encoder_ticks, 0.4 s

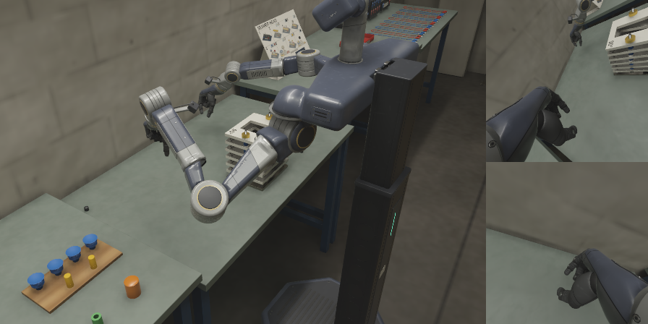R joints 24 82 -95 51 70 -44 50, 724 -151 141, 5 25 -97, 99 -17 0, 16, tips 15 25 124, 15 69 125, 6 43 74, -10 40 66, -22 39 60. L joints 74 73 -56 97 90 -91 -22, 456 329 291, 0 0 -100, -76 64 0, 17, tips 15 -25 124, 15 -69 126, 6 -44 74, -10 -40 66, -21 -39 60. Torso joints 602. Base. Camera -433 1109 983, 51 -67 -54, -80 -60 -1
2324,2984,965,2626,2848,1544,2619,16,15,25,124,15,69,125,6,43,74,-10,40,66,-22,39,60,2886,2876,1415,3153,3069,1014,1796,17,15,-25,124,15,-69,126,6,-44,74,-10,-40,66,-21,-39,60,602,0,0,2048

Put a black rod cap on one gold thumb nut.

2324,2985,964,2630,2846,1544,2623,17,15,25,124,15,69,125,6,44,74,-11,40,66,-21,39,60,2888,2875,1415,3153,3070,1013,1795,17,15,-25,125,16,-70,126,7,-44,74,-10,-40,65,-21,-39,60,602,48,12,2206
